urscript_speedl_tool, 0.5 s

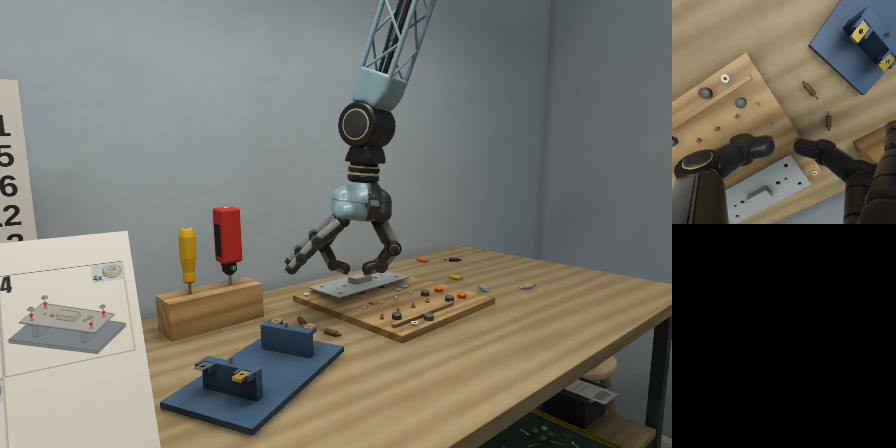R 34 248 904, -9 100 -1, -99 -9 -13, 22, tips 0 -23 158, 30 125 157, 0 22 160, -30 124 157. Camera 349, 0 17 99, 100 2 0

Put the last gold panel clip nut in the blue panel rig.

speedl(in_tool([-0.125, -0.090, 0.082, -0.03, -0.10, 0.96]), a=5)
rq_move(217)
set_thumb([0.000, 0.000, 0.000])
set_index([0.000, 0.000, 0.000])
set_middle([0.000, 0.000, 0.000])
set_ring([0.000, 0.000, 0.000])
